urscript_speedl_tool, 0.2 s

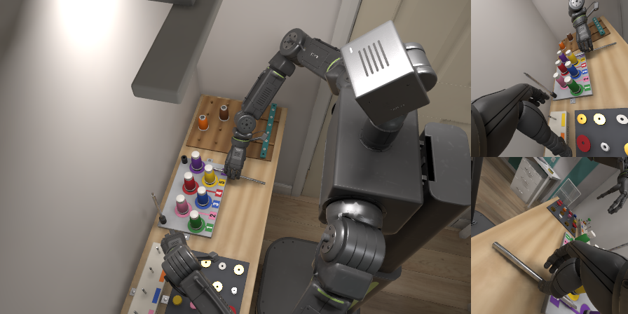R 10 1159 706, -6 100 1, -26 0 -97, 22, tips 12 22 104, 18 56 105, 3 56 105, -11 55 103, -23 58 92. L -144 1005 355, 0 100 0, 39 0 -92, 81, tips 13 10 103, 18 -89 104, 3 -89 105, -11 -90 102, -24 -88 86. Base. Camera 1201, 0 83 56, 100 0 0

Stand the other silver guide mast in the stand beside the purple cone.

speedl(in_tool([-0.002, 0.003, 0.058, 0.00, 0.00, 0.00]), a=5) # right
rq_move(196) # right
set_thumb([0.000, 0.001, 0.000]) # right
set_index([0.000, -0.006, 0.000]) # right
set_middle([0.000, 0.000, 0.000]) # right
set_ring([0.000, 0.000, 0.000]) # right
set_little([0.000, 0.000, 0.000]) # right
speedl(in_tool([0.000, 0.000, 0.000, 0.00, 0.00, 0.00]), a=5) # left
rq_move(0) # left
set_thumb([0.000, 0.000, 0.000]) # left
set_index([0.000, 0.000, 0.000]) # left
set_middle([0.000, 0.000, 0.000]) # left
set_ring([0.000, 0.000, 0.000]) # left
set_little([0.000, 0.000, 0.000]) # left
set_base([0.000, 0.000, 0.00])
